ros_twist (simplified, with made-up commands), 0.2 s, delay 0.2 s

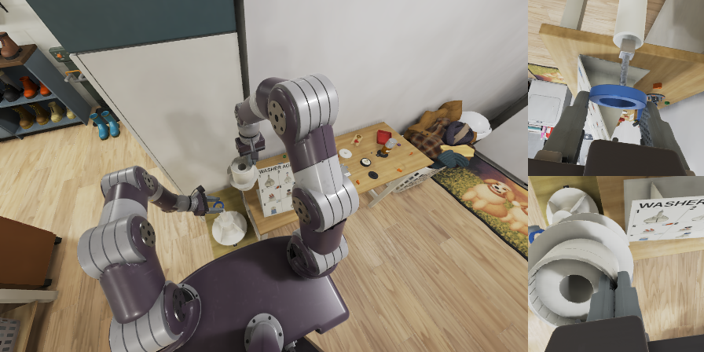R 445 -147 410, 0 0 -100, 3 -100 0, 5. L 444 41 164, 2 -73 -68, 100 2 1, 52. Base. Camera 11 -27 952, 53 -21 -82, -37 -93 0

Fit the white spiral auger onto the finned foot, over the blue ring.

right_twist: {linear: {x: 0.000, y: 0.000, z: 0.000}, angular: {x: 0.00, y: 0.00, z: 0.00}}
right_gripper: {position: 0.000}
left_twist: {linear: {x: 0.011, y: -0.012, z: -0.041}, angular: {x: 0.00, y: 0.00, z: 0.00}}
left_gripper: {position: 0.043}
cmd_vel: {linear: {x: 0.000, y: 0.000}, angular: {z: 0.00}}
